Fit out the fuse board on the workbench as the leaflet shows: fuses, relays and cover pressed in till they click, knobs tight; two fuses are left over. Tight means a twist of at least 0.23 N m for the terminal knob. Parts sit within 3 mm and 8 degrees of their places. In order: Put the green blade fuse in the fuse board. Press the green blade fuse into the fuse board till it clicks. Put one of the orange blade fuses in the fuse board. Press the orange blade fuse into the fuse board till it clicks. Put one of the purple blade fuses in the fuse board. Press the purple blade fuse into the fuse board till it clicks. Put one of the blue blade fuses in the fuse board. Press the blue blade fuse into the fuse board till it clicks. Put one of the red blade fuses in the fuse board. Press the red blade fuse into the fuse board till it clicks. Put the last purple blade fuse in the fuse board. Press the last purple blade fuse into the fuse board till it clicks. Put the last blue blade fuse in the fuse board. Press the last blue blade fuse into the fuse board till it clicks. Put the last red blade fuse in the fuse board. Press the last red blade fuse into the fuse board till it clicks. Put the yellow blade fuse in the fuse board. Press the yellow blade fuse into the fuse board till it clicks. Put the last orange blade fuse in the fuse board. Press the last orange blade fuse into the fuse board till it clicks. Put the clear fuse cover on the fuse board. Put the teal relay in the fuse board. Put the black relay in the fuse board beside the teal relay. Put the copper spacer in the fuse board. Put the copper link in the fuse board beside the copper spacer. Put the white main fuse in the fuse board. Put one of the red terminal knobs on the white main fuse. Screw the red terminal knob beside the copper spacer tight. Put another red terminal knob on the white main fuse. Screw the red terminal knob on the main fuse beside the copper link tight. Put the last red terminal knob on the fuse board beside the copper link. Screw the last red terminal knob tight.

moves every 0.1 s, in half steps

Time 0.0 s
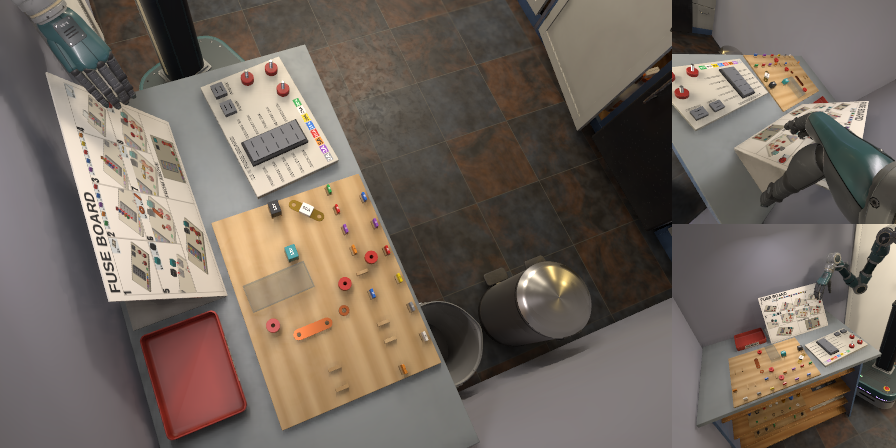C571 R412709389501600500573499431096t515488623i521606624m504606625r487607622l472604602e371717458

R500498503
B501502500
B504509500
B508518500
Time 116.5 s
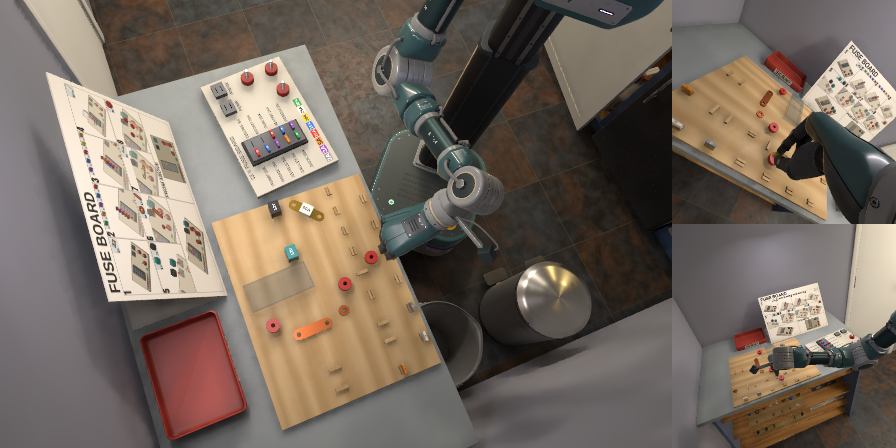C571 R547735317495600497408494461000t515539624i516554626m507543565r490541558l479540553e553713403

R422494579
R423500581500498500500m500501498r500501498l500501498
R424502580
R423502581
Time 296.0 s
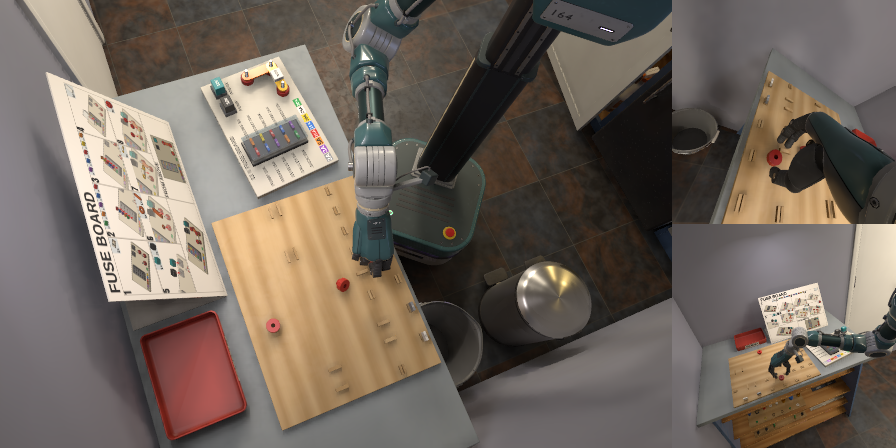C571 R541747319501600499512499401038t515520624i524573626m507573625r490540566l479540559e538713423

R502510501
R499522502497500501500
R501524503
R502518501
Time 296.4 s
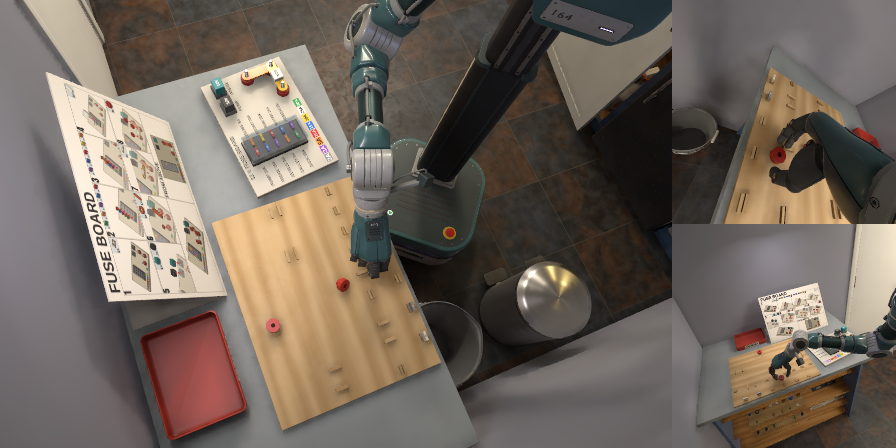C571 R540752319500600498512498401038t515520624i524573626m507573625r490540566l479540559e539713424

R503510499
hold
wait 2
Rt500504500i500493499m500495500
hold
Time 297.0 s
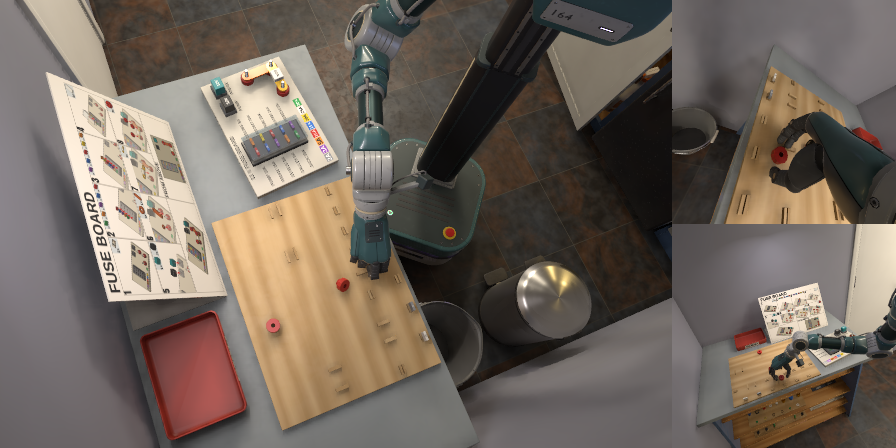C571 R540753319500600498512498401036t515521624i524571626m507572625r490540566l479540559e539713424

Rt500504500i500494500m500495500
Rt500503500i500496500m500495500
Rt499503500i500496500m500495500
Rt499503500i500495500m500495500
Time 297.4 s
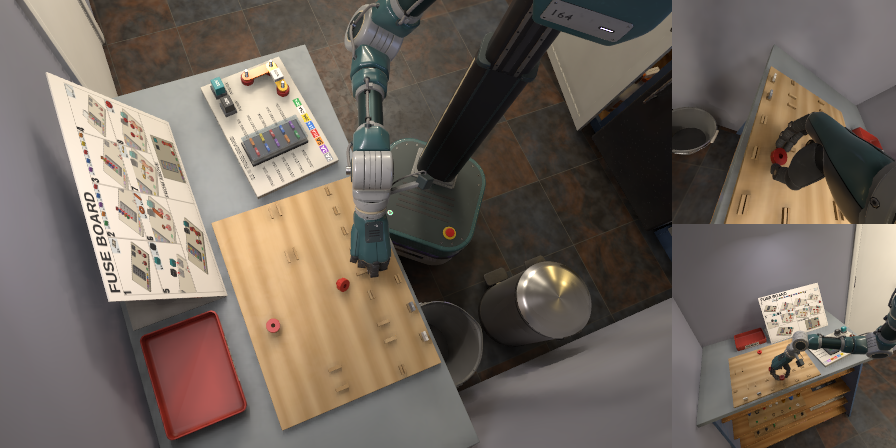C571 R540753319500600498512498401024t515525624i524564625m507565625r490540566l479540559e539713424

Rt500499500i500495500m500499500
Rt500501500i499500500m500499500
Rt501507499i499499499m499497499r500500499
Rt501512498i499497499m499495498r500500497l500500497
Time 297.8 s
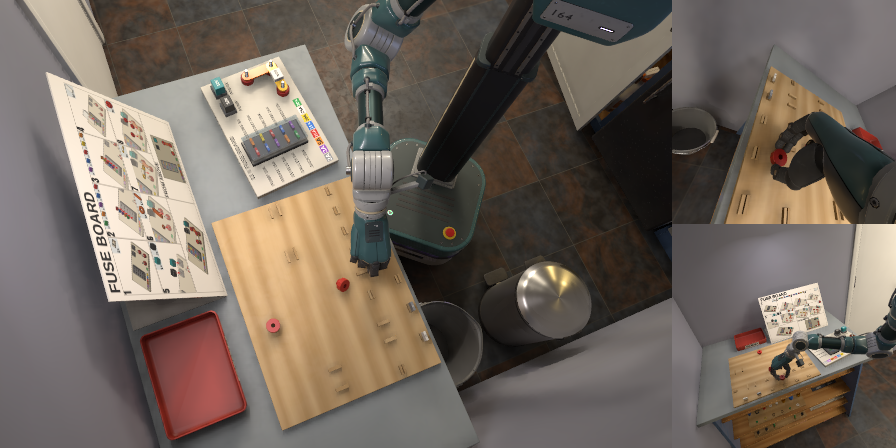C571 R540752319500600498512498401023t515525624i524563625m506564626r490540566l479540559e539713424

R503492502
R503478502500498500500t500510498i499494499m500494498r500500497
R501458503500492500500t500510498m500493498r500500497l501501498
R500440504500482500500i499494498l501501498
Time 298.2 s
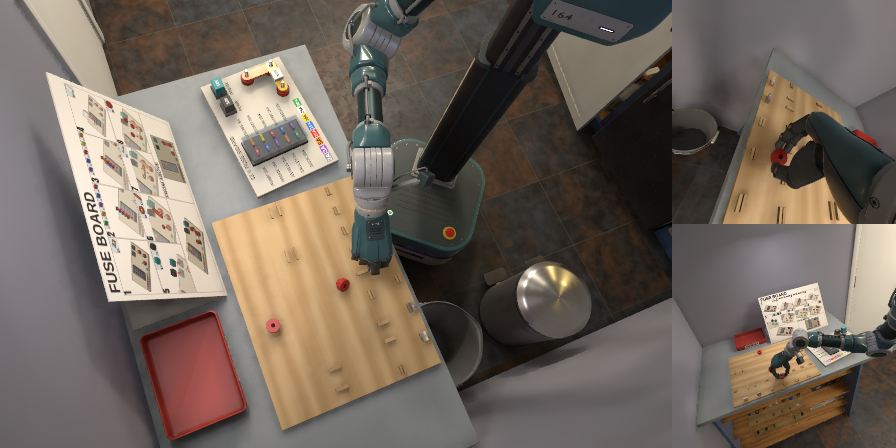C571 R540748319500600498514498401021t515527624i523562626m506563625r490540562l479540556e537712424

R493434521502474501500t500511497r500500497l500501498
R480436544502466501500t500513496l500500498
R468454569500462500500t501514496i499494498r500501497l500500498e443456548
R461478586500462500500t501515496m500493497l500501498e453454568
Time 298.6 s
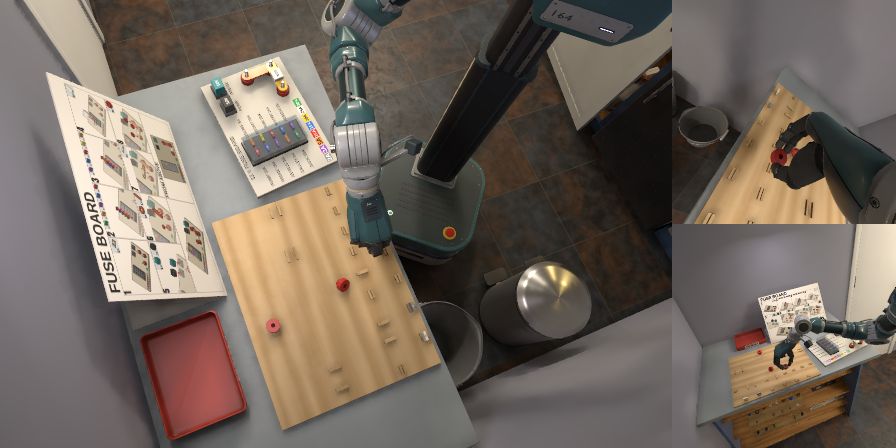C571 R536735327500600498536498407020t515527624i523562625m506563626r490540559l479541553e526705428

R458494591501462498500i499493498r500501498l500501498e459452573
R455500592503462499500r500501498e464448572
R455502592503462499500e471450569
R455502592500462500500e478452563
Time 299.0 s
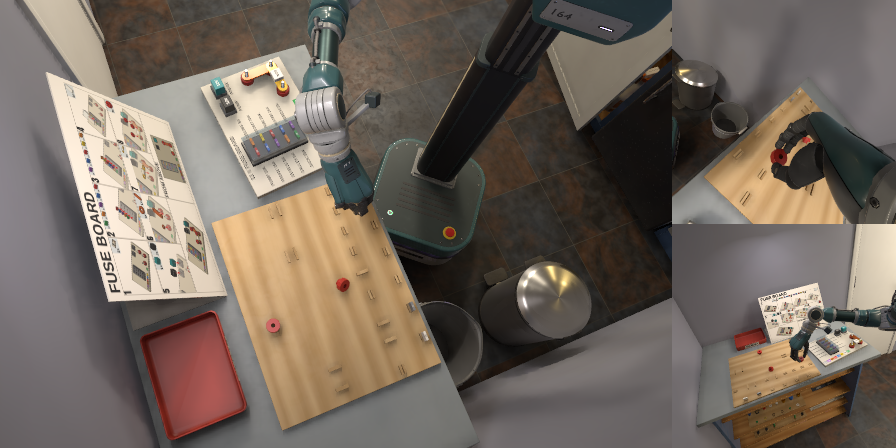C571 R526734346500600499560499420020t515527624i524562625m506563626r490542556l478542551e519695444

R455502592500462500500r499501499e484456557
R457502593503462499500e490458551
R457502593503462499500e493462544
R455500592502462501500e495464541
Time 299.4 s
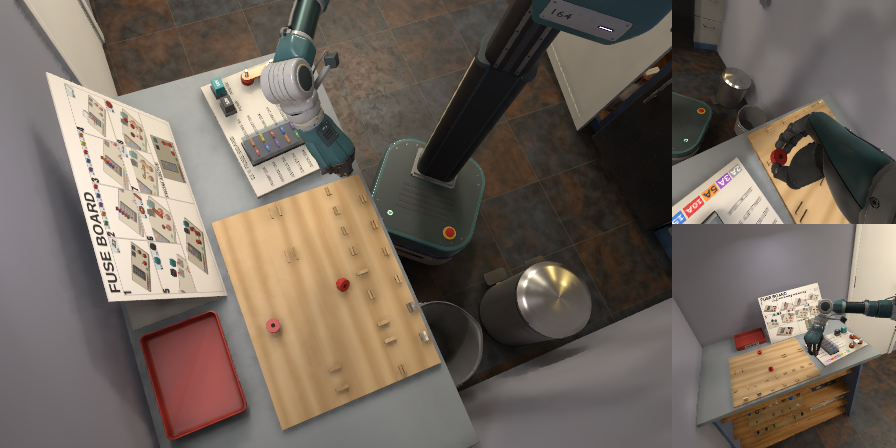C571 R517735365500600498580499440020t515527624i524562625m506563626r490542556l478542551e516686455

R454500594502462501500e498468536
R454502594503462499500
R455502592503462499500
R455502592502462501500
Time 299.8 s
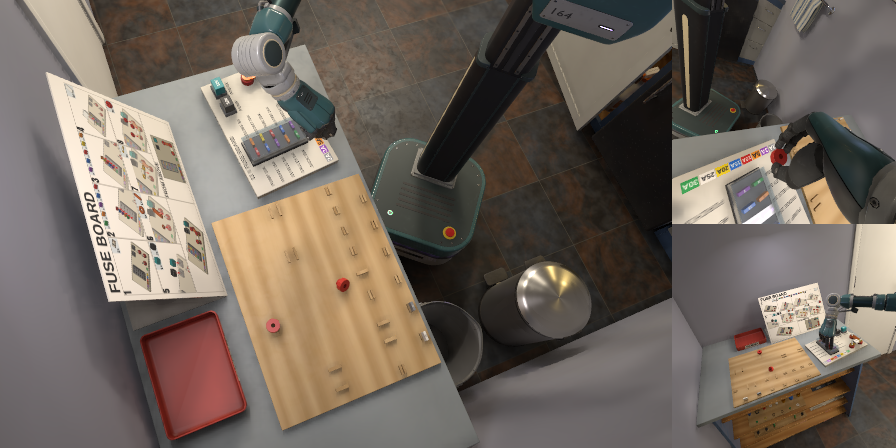C571 R507735384500600498593499464020t515527624i524562625m506563626r490542556l478542551e516679463

R455500592502462501500
R455500592503462499500
R456502590503464499500
R460502583502466501500
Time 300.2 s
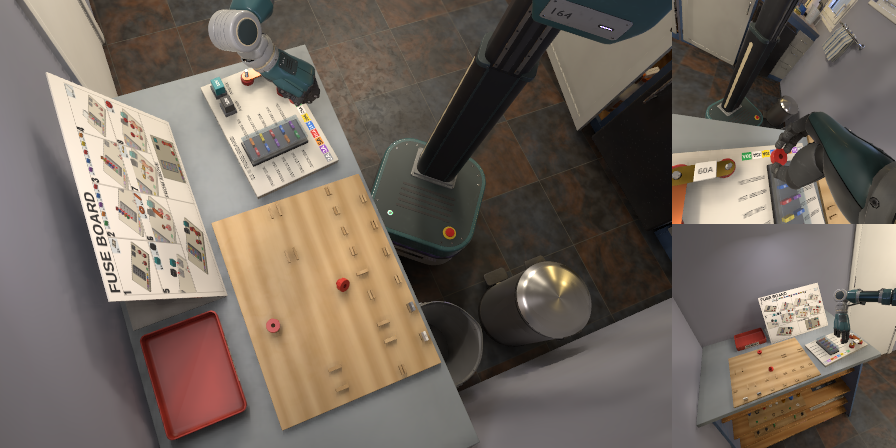C571 R497735403501600498600499490020t515527624i524562625m506563626r490542556l478542551e517674468

R466504573502470501500
R473506561502476501500t500514496r500501500
R480512544502484501500
R491518525502490501500
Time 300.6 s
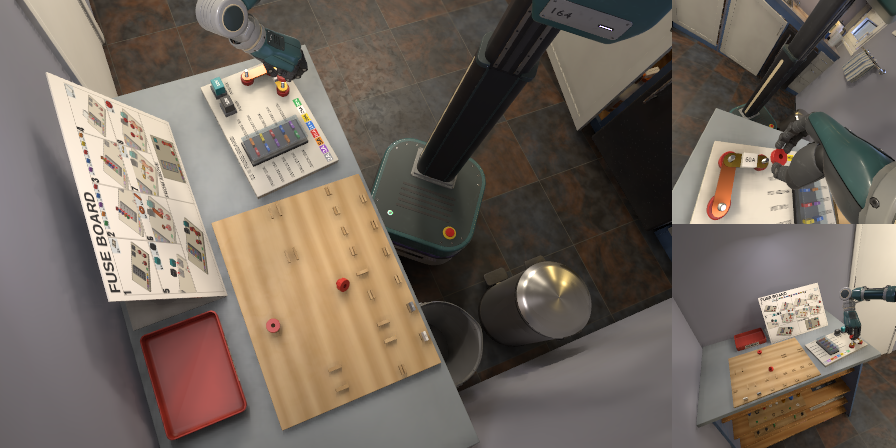C571 R491736415501600498600500508020t515527624i524562625m506563626r490543556l478542551e517671470

R498518508
R502508501
R503500499502500501500
hold
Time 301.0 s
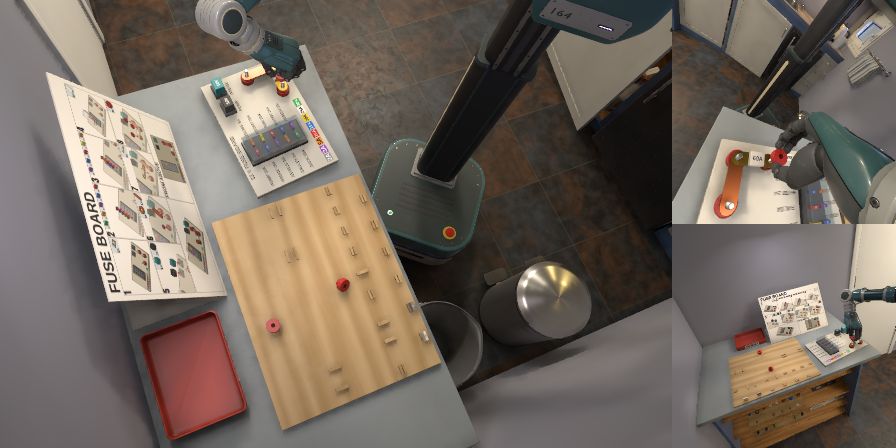C571 R490738416500600499599500510020t514527624i524561625m506563626r490543556l478542551e517671470

hold
R505504496
R508510491
hold
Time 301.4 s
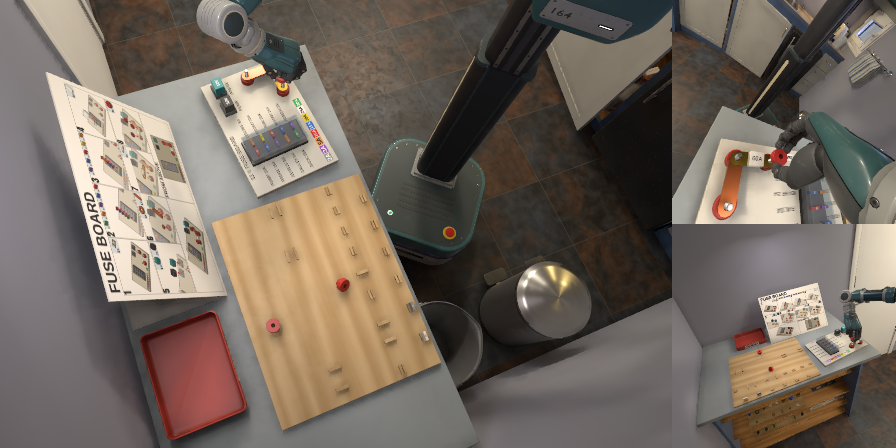C571 R491739416500600499599500510020t514527624i524561625m506563626r490543556l478542551e516672469

hold
R503498499
hold
R503500499
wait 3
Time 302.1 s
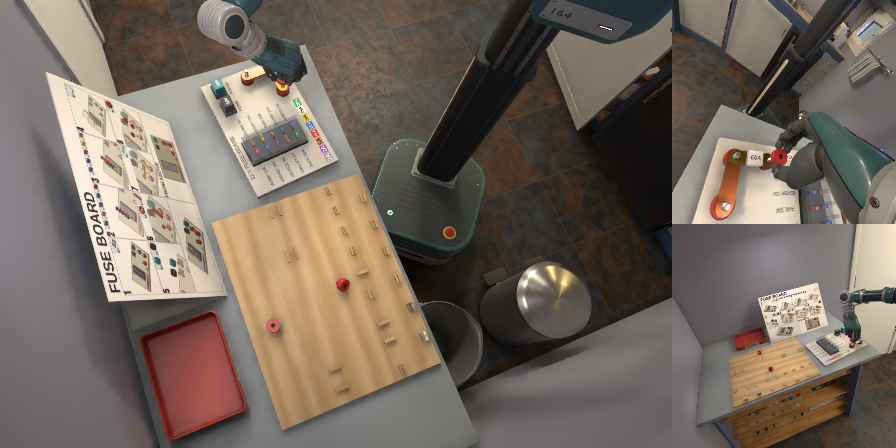C571 R491740415500600499599500510020t514527624i524561625m506563626r490543556l478542551e516672469

R500500500501502498500e490490494
R500502500502504497500e484486491
R502502501502512497500e488482498
R502504501501524498500
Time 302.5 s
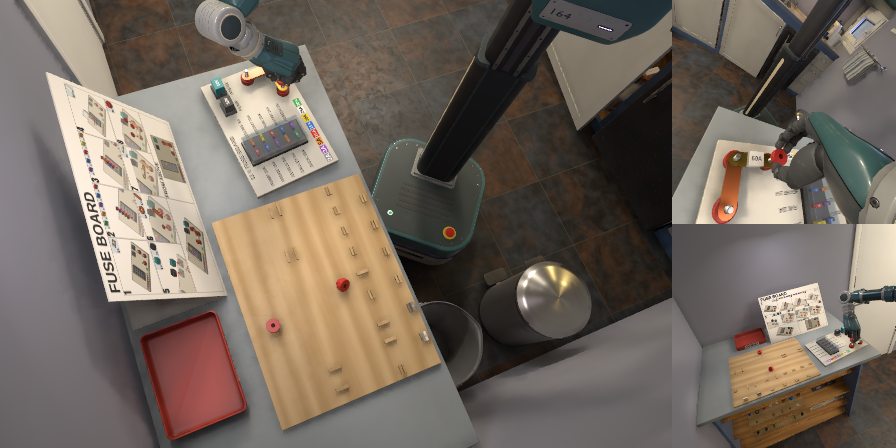C571 R491740415502600500600498504020t514527624i524561625m506563626r490543556l478542551e515669469

R503504499500532500500
R504504500500534500500
R503502499500522500500
hold
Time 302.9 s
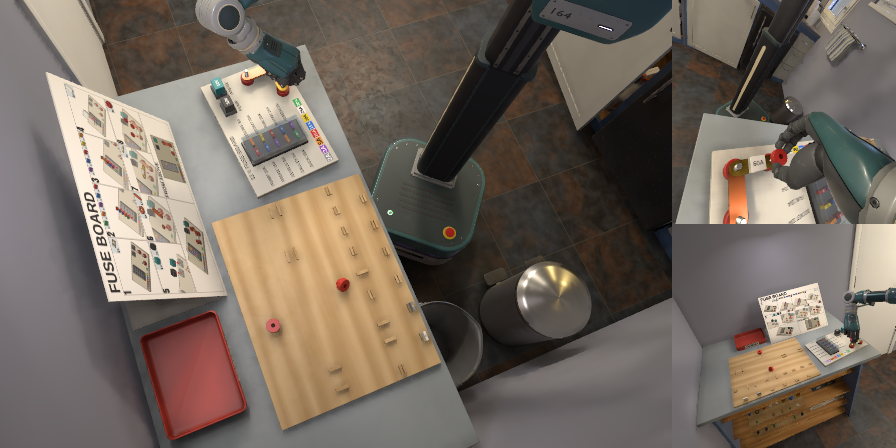C571 R491741415503600500599497485020t514527624i524561625m506563626r490543556l478542551e518671471

hold
hold
hold
hold
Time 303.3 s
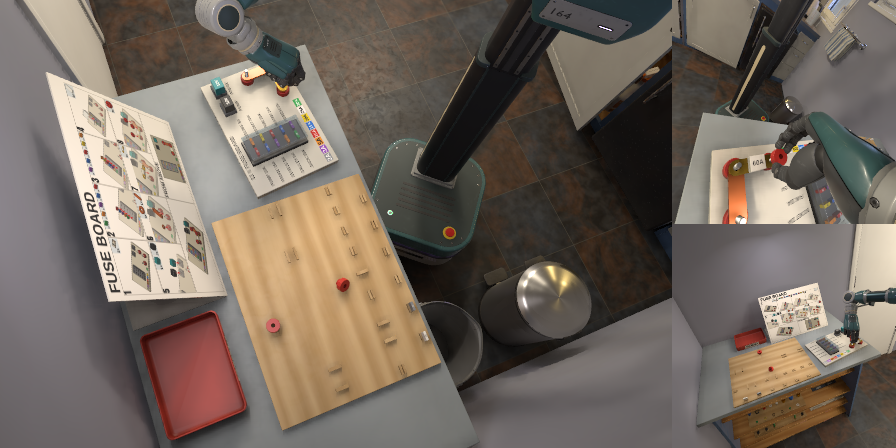C571 R491741415503600500599497485020t514527624i524561625m506563626r490543556l478542551e518672471

R503504499501516503500
R504508497501530503500
R505510498500538500500
R504508497500538500500
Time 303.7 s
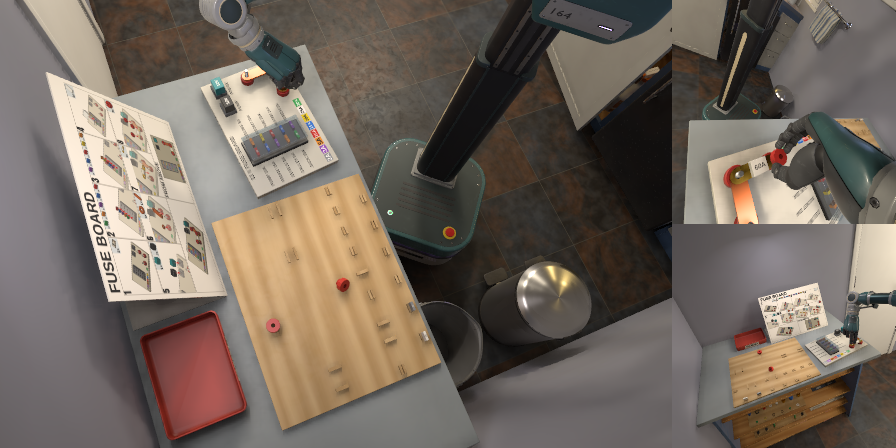C571 R491743416502600500593498464020t514527624i524561625m506562625r490543556l478542551e521674474

R504506497500538500500e523510515
R505504496499542502500
R504504493502564501500
R504504493502586501500
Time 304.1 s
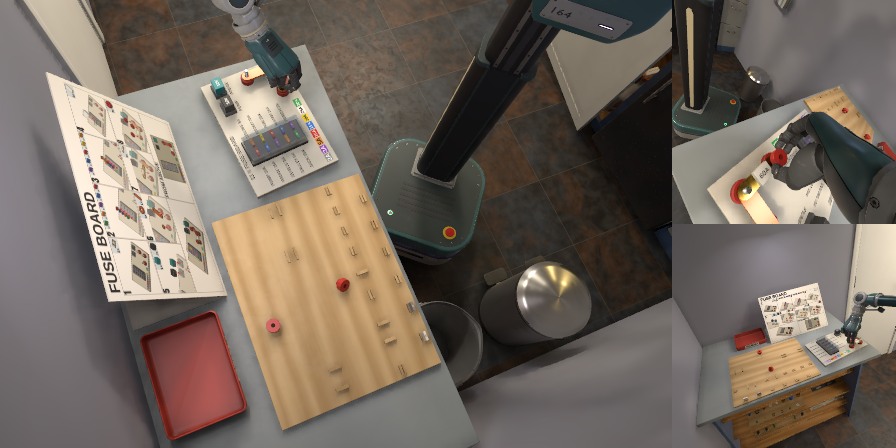C571 R491743415502600500572499431020t514526624i524560625m506561625r490543556l478542551e529677479

R504504493499598502500
R503504490499602502500
R501504489502602501500i499496499e602548518
R501504489502602501500e604550507
